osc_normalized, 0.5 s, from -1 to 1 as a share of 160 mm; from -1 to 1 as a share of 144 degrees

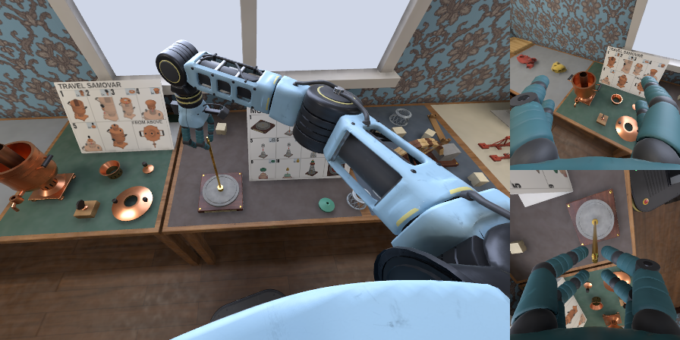R 562 -4 294, 0 0 -100, -87 50 0, 15, tips 18 -16 131, 19 16 131, -19 16 131, -19 -16 131. L 470 501 509, 91 16 -38, 17 -98 0, 112, tips 19 66 131, 19 -66 131, -19 -66 131, -19 66 131. Base. Head -18 54. Camera 123 -20 721, 56 -18 -81, -31 -95 0

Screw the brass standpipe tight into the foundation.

[-0.002, -0.018, 0.010, 0.089, -0.063, -0.042, 0.38, 0.000, -0.058, 0.000, 0.000, 0.062, -0.001, 0.000, 0.061, 0.000, 0.000, -0.061, 0.000, 0.000, 0.000, 0.000, 0.000, 0.000, 0.000, -1.00, 0.000, 0.000, 0.000, 0.000, 0.000, 0.000, 0.000, 0.000, 0.000, 0.000, 0.000, 0.000, 0.000, 0.000, 0.000, 0.000, 0.000]
